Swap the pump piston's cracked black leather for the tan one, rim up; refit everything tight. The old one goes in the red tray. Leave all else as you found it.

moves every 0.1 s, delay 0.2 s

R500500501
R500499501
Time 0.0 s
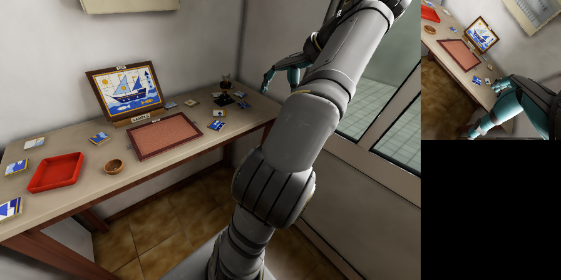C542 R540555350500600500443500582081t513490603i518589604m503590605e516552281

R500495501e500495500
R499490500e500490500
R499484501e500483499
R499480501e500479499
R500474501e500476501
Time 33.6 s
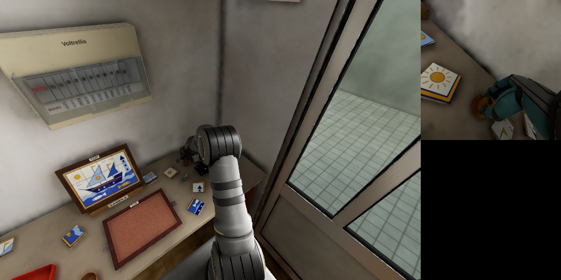C542 R464671397500600500451500587016t513525604i520553605m506554605e501572321

Rt500499500i500502500m501502500
Rt500499500i500502500m500502500
Rt500498500i500503500m500503500
Rt500495500i500506500m500505500
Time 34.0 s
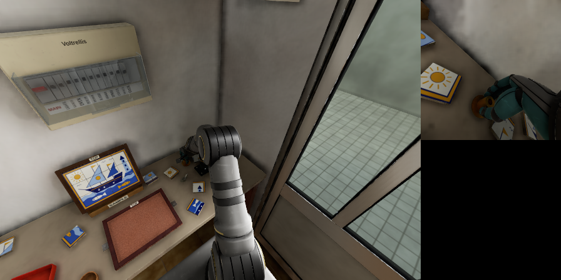C542 R464671397500600500451500587020t513523604i520555605m506556605e501572321

Rt500492500i500508500m500507500
hold
Rt500496500
hold
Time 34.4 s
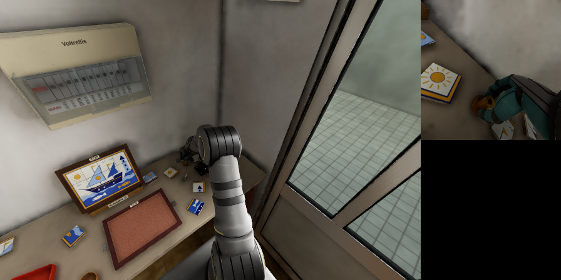C542 R464671397500600500451500587031t513518604i521561605m506562605e501572321

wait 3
R501494500
R501486500
R500472500
R500459501t500497500i499502500m500502500
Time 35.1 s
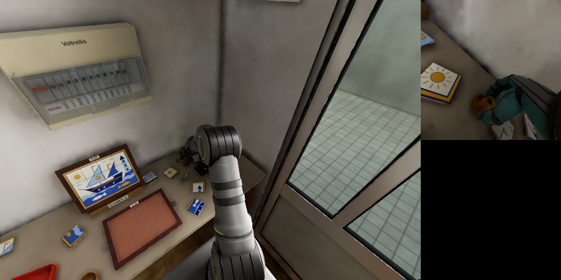C542 R464670397500600500451500587036t512515604i521564605m506564605e501571320

R500447500t500492500i499508500m500508500
R503441500t500487500i500513500m500513500
R511442497t500484500i500516500m500516500
R522448494
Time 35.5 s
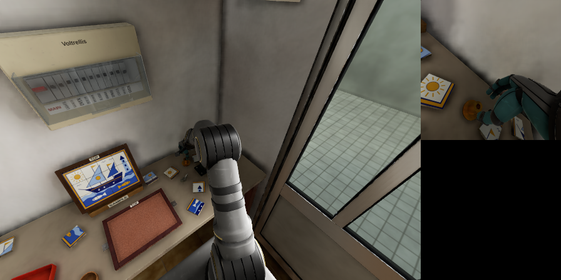C542 R464658397500600500451500587041t512513604i520566605m506566605e500566315

R538462489
R548476485
R552491484
R547502486
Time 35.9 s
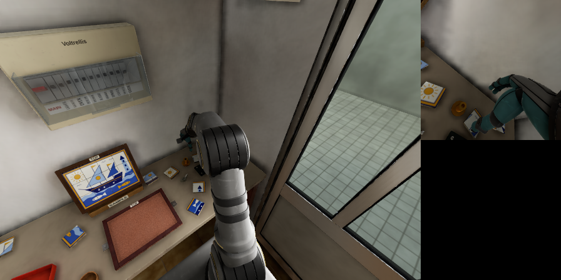C542 R473638395500600500451500587072t512497604i520582605m506582605e504558302

R534515490
R520526494
R509532498
R503534499
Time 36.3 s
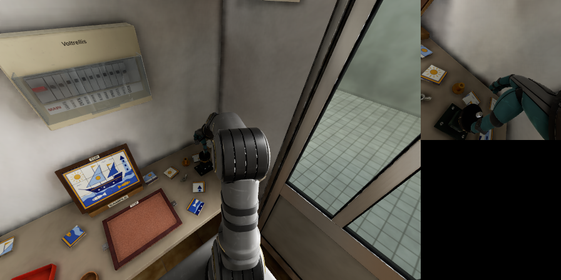C542 R488640390499600500451500587073t512496604i520582605m506582605e509557300

R501528500
R500522500
R500512500
hold
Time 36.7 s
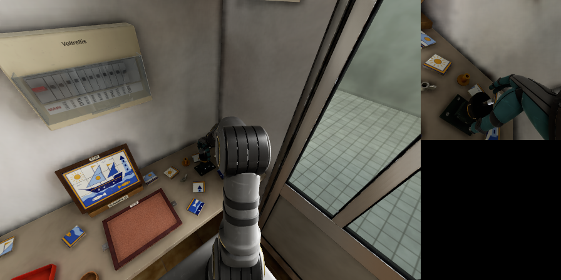C542 R489650389500600500451500587073t512497604i520582605m506582605e510558304

hold
Rt500503500i500497500m500497500
Rt500505500i500494500m500495500
Rt500505500
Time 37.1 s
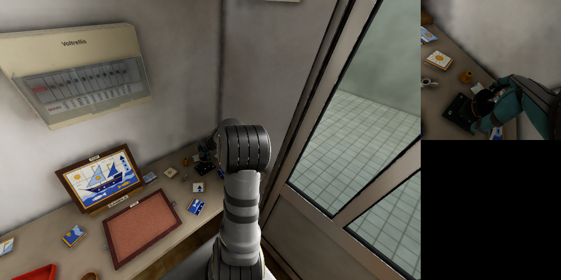C542 R489653389500600500451500587072t512497604i520581605m506581605e511559305

Rt500505500i500495500m500495500
Rt500505500i500494500m500495500
Rt500505500m500495500
Rt500505500i500495500m500495500
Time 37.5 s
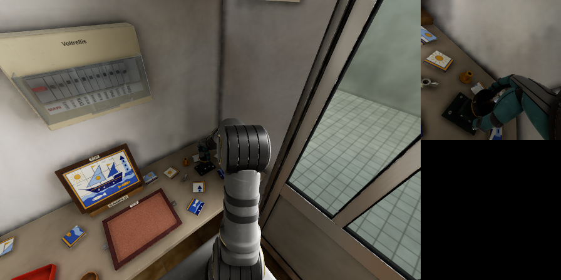C542 R489653389500600500451500587059t512503604i520574605m506575605e511559305

Rt500505500i500495500m500495500
Rt500505500i500499500m500495500
Rt500502500i500499500m500499500
Rt501506500i500497500m500498499
Rt501510500i500495500m500496499
Rt501511499i499494500m500495499
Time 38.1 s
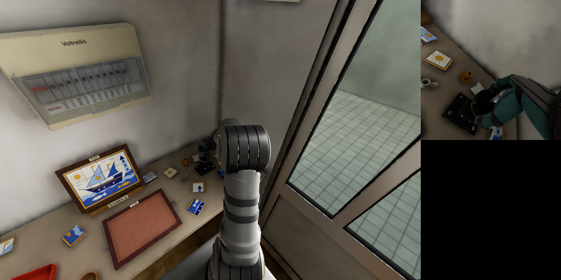C542 R489653389500600500451500587051t512507604i520571605m506571606e511559305

Rt500512499i499493499m500494499
hold
Rm500494499
Ri500494500
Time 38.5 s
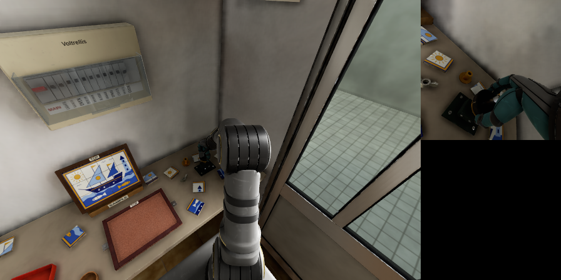C542 R489653389500600500451500587048t513509604i520569605m506570605e511559305

hold
hold
R500494501
R500488501
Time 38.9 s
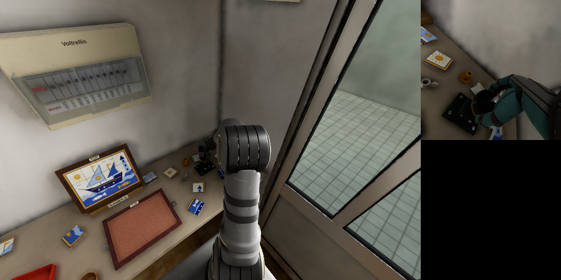C542 R489653389500600500451500587047t512509604i520569605m506569605e511559305

R500479501
R500474500
R500471500
R499470500
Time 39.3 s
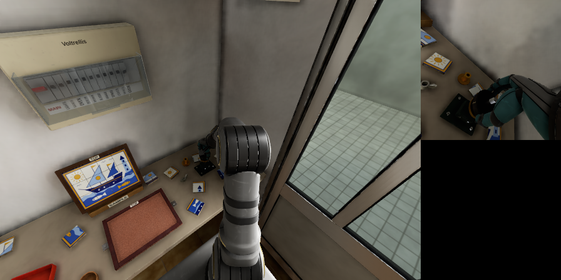C542 R489648389500600500451500587047t512509604i520569605m506569605e510558302

R496470497500499500500
R490472493500498500500
R478480483500497500500
R466490474500495500500
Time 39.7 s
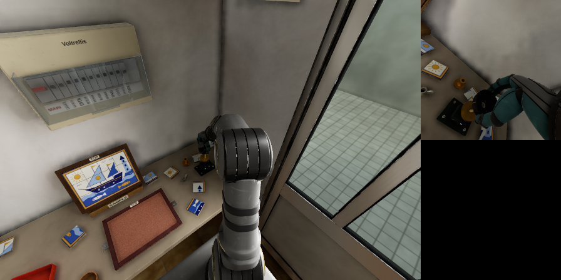C542 R489639389500600500451500587047t512509604i520569605m506569605e509556298

R456497465500494500500
R451500462500493500500
R449500460499492500500
R448500460499492500500
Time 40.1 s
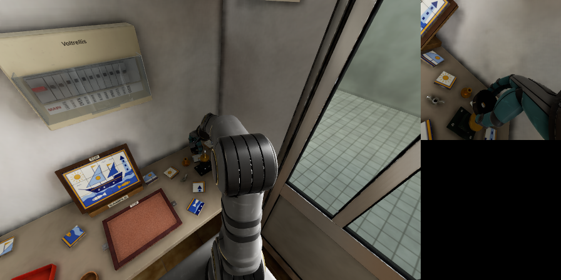C542 R479634381500600500447500585047t512509604i520569605m506569605e508554291

R448500459499492500500
R448500459500492500500
R449500459500492500500
R449501459500492500500
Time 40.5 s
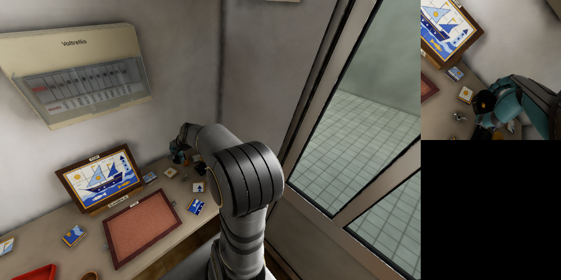C542 R458634365500600500438500578047t512509604i520569605m506569605e507552282

R449501459500492500500
R449502458500493500500
R450502458499493501500t502511500
R450503457499493501500
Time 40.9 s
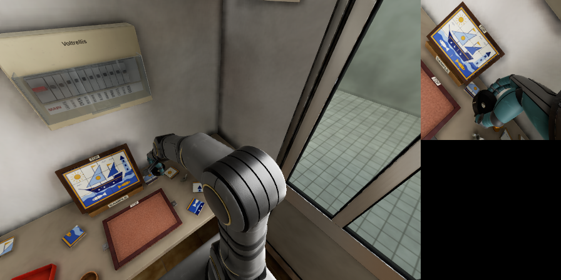C542 R440634351501600500431500572047t512509604i520569605m506569605e505552280

R451504457499492501500
R451504456500492500500
R452505456500492500500
R452505455500492501500
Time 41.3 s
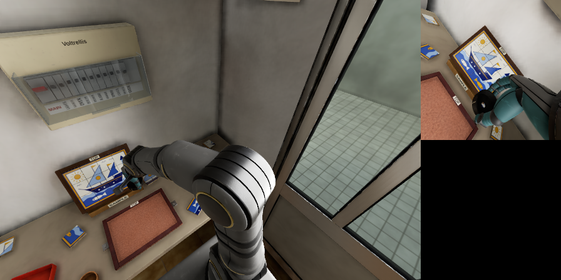C542 R425635337500600500425500567047t513509605i520569605m506569605e503552281

R453506455499492501500
R453506455499492501500t500511499
R454506455500492500500
R454507454500492500500
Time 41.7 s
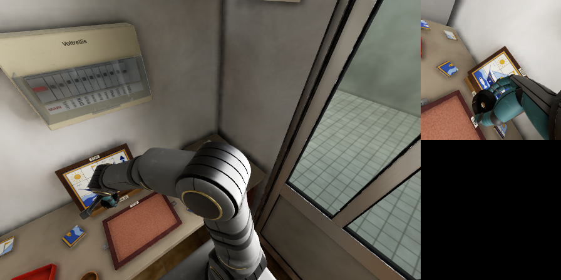C542 R408637321500600500419500559047t513509605i520569605m506569605e496554285

R455507453500492501500
R455508453499493501500
R456508453500493501500
R457509453500492500500
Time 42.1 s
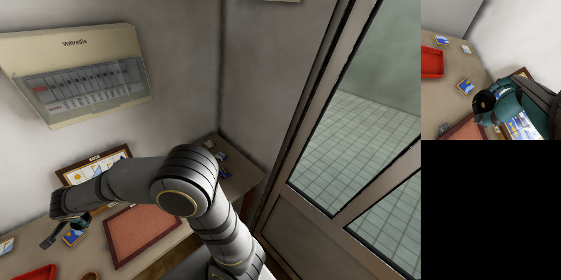C542 R389640303500600500413500550047t513509605i520569605m506569605e482559287

R457509453500492501500
R457509453500492501500
R457512453500492501500
R459516455500492500500
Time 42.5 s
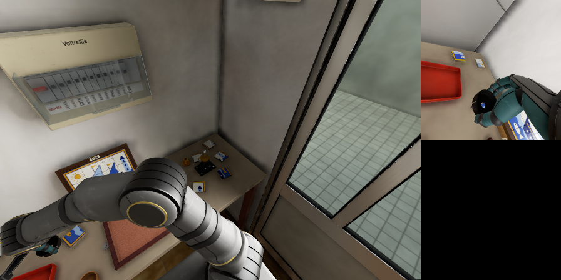C542 R374643286500600500409500542047t513509605i520569605m506569605e469567285

R466525463499493501500
R474531472499495501500
R485530484
R493524492
